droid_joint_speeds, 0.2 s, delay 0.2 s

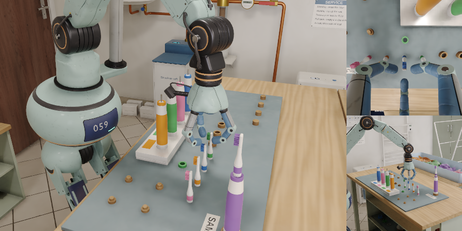R joints 4 31 93 1 49 -85, 521 -42 96, 0 0 -100, 17 99 0, 30, tips 0 -23 133, 20 12 133, -20 12 133. Torso joints 280. Base. Camera 895 -604 486, -58 69 -43, 76 64 0

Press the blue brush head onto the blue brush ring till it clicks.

[0.00, 0.22, 0.06, 0.00, -0.28, 0.00, 0.79, 0.000, 0.000, 0.000, 0.000, 0.000, 0.000, 0.000, 0.000, 0.000, 0.000, 0.000, 0.000, 0.00]
